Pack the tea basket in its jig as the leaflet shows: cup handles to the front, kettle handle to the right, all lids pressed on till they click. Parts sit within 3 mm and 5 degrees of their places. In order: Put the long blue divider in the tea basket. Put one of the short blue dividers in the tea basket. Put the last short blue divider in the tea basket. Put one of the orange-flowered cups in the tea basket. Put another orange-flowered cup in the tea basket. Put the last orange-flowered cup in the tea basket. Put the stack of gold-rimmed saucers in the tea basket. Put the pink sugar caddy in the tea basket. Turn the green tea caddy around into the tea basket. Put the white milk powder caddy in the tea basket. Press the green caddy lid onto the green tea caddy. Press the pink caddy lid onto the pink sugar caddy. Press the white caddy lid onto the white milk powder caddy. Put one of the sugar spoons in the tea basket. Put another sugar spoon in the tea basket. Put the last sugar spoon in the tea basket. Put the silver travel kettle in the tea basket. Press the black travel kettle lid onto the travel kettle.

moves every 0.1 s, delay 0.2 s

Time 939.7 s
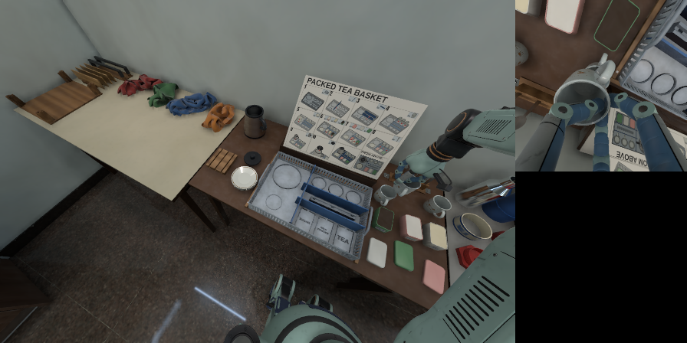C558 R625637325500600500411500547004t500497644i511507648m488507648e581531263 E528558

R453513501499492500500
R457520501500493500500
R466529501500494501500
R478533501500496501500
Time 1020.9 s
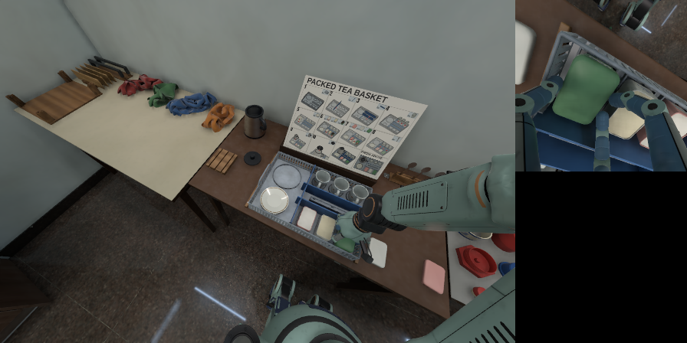C558 R576662284500600502412499547053t500438648i516512646m484512646e565518253 E528558

Rt500500501
Rt500501500m501500500
R500499500t500500499
R500491500
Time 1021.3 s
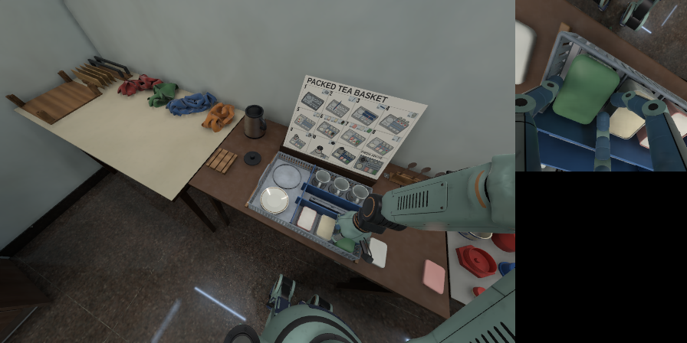C558 R576662284500600502412499547054t500438649i517513647m483513647e565518253 E528558

R501481499500502500500
R510471495500511500500
R520468491500522501500i499499500
R530475486500534501500i500498500m499499500
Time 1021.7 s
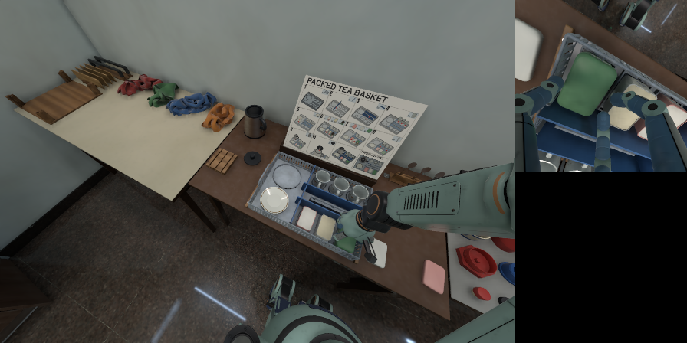C558 R578654283501600503415499553053t500438648i517513647m484513647e563513245 E528558

R537485483499542501500i501498500m499498500
R541492482499545501500
R541497482499545501500i501499500m499498500
R541499482499545501500
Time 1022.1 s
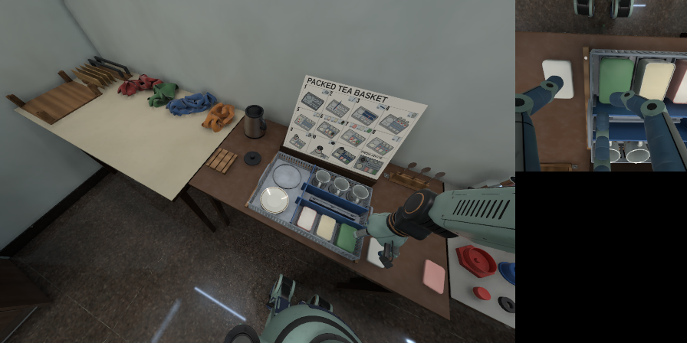C558 R592646276500600502459498591053t500438648i517511647m483512647e564510236 E528558

R541500481499546500500
R540501481499545500500
R539501482499545500500
R540501482499545500500
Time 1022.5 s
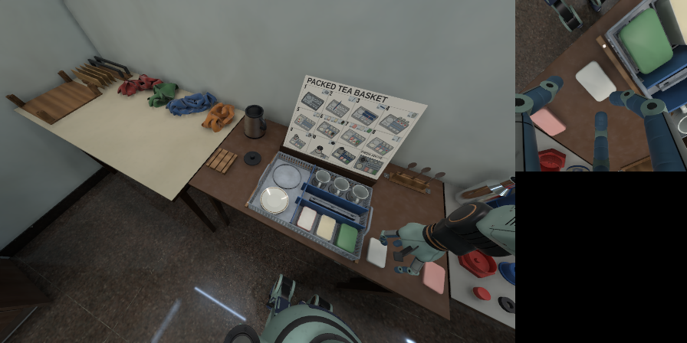C558 R610646268499600502527498596053t500438648i518511647m482510647e571512236 E528558

R540500482499544500500
R540501481499545500500
R540502481499546500500
R540503482499546500500
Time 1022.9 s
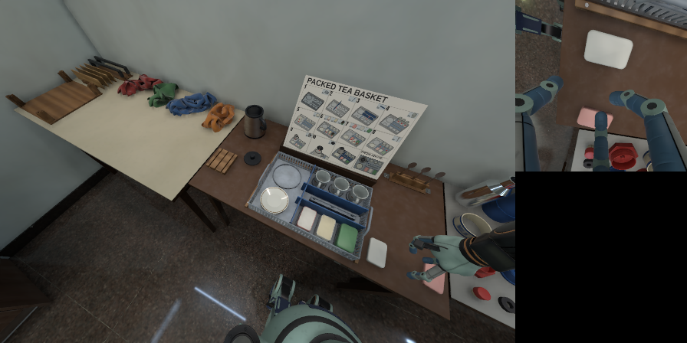C558 R627646260499600501582500558053t500438648i518511647m482510647e579515235 E528558

R540505482499545499500
R540508482499545499500
R539511482499544500500
R536518483499541500500
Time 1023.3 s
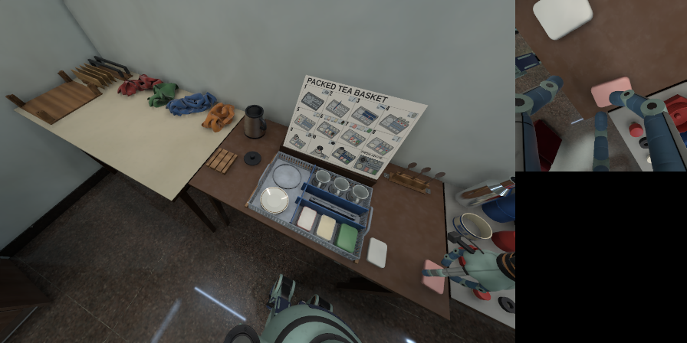C558 R645648252500600501600500492053t500438648i518511647m482510647e590520234 E528558

R531523486499535499500
R519523492500522499500
R508519497500509499500
R502510499
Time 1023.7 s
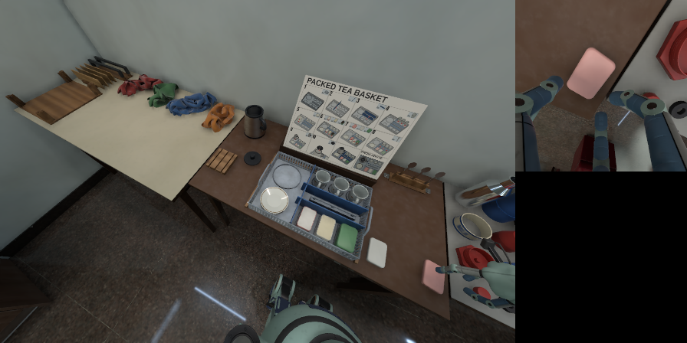C558 R658657246499600500583501445053t500438648i518511647m482510647e602528234 E528558

R500503500
hold
hold
Rt500495499i496497501m504498501
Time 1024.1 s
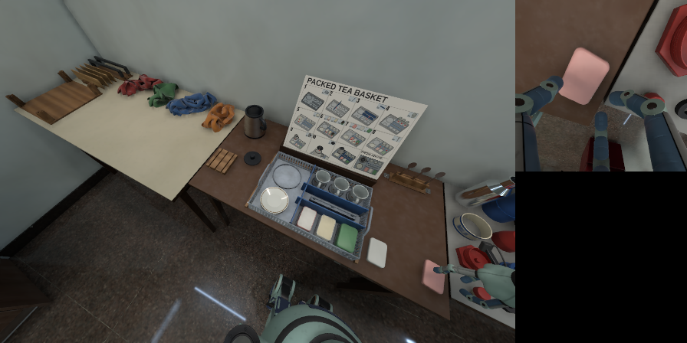C558 R658659245500600500582500443053t500438648i518511647m482510647e604530235 E528558

Rt500492499
hold
Rt500495500i495497500m505497499
Rt500495500i495497499m506496499
